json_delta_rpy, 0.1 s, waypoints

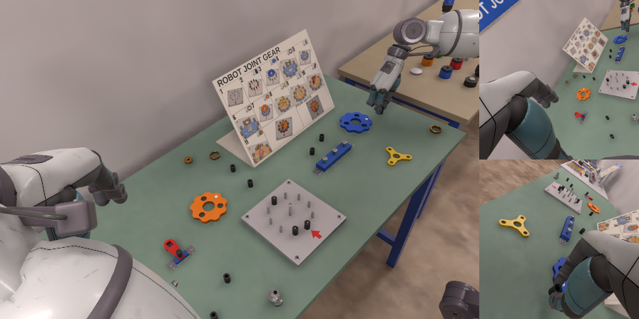R 579 -409 52, 0 0 -100, 29 96 0, 3, tips 21 38 153, 24 70 155, 8 54 90. L 668 560 479, 0 1 -100, -61 79 0, 119, tips 21 14 152, 30 -130 154, 6 -130 154. Base. Camera 380 644 820, 45 -56 -70, -83 -55 -9

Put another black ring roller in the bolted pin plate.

{"right": {"position": {"x": 26.8, "y": 97.7, "z": 6.7}, "rotation": {"roll": -0.2, "pitch": 0.1, "yaw": 6.8}, "grip": 0.01, "thumb": {"thumb_x": 0.9, "thumb_y": 8.3, "thumb_z": -2.2}, "index": {"index_x": 0.8, "index_y": -8.1, "index_z": -2.7}, "middle": {"middle_x": 0.0, "middle_y": -0.2, "middle_z": -4.8}}, "left": {"position": {"x": 1.0, "y": 0.3, "z": -1.4}, "rotation": {"roll": -0.3, "pitch": 0.3, "yaw": 0.3}, "thumb": {"thumb_x": -0.1, "thumb_y": 0.0, "thumb_z": 0.0}}, "base": {"forward": -0.1, "left": -0.1, "turn_left": 0.0}}
